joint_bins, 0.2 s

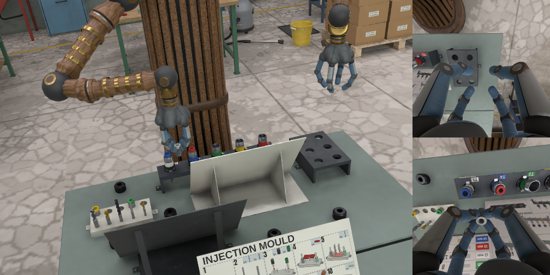R joints 59 60 -108 129 56 -96 33, 468 -161 1042, 0 0 -100, 76 64 0, 19, tips 0 -19 178, 19 0 177, 0 20 178, -19 0 178. L joints 94 106 -120 131 83 -57 -10, 397 520 1129, 0 0 -100, -71 71 0, 58, tips 0 39 179, 39 0 179, 0 -38 179, -39 0 178. Torso joints 560. Base. Camera 1788 -272 1884, -84 14 -53, 23 97 -10

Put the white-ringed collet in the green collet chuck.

107 119 131 129 123 120 148 6 128 128 128 128 128 128 128 128 128 128 128 128 128 129 129 128 129 128 128 75 128 128 128 128 128 128 128 128 128 128 128 128 126 128 128 128
